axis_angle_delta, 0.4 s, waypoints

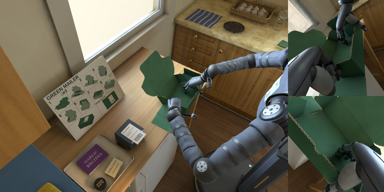R 488 -53 913, -10 -4 -99, 93 35 -11, 86, tips 15 -4 125, 21 97 125, 4 97 125, -13 98 122, -27 94 107. L 503 140 942, 12 -33 -94, -43 83 -35, 0, tips 21 -44 80, 17 -48 124, 6 -44 74, -10 -40 66, -23 -39 59. Base. Camera 210 882 1957, 38 -53 -76, -81 -58 0

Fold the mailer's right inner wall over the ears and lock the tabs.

right position: 0.1 -0.2 -0.8; rotation: -0.36 0.92 -0.18 1.6; gripper: 8.7; thumb: 0.0 0.2 0.1; index: 0.0 0.0 0.0; middle: -0.2 0.6 0.1; ring: 0.0 0.0 0.0; little: -0.1 0.3 -0.1
left position: 0.0 -4.4 0.1; rotation: 0.09 0.57 -0.82 11.3; thumb: 0.0 0.1 0.0; index: 0.0 -0.1 0.0; middle: 0.0 0.0 0.0; ring: 0.0 0.0 0.0; little: 0.0 0.0 0.1
base: 0.0 0.0 0.0
